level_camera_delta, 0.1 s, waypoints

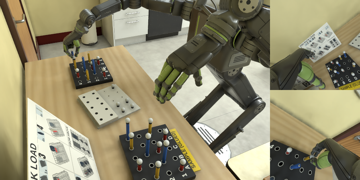R -339 568 1046, 0 100 0, -98 0 -22, 7, tips 15 34 124, 24 56 125, 6 56 125, -9 40 66, -21 40 59. L 110 318 420, 0 100 0, 93 0 38, 96, tips 15 12 123, 21 -106 124, 4 -106 125, -13 -107 122, -28 -104 102. Base. Camera 678, 0 61 79, 100 0 0

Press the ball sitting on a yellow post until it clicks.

R500506499500500499493t501510497i499495498m500494497r499500498l499500499 L500500500 B500500500
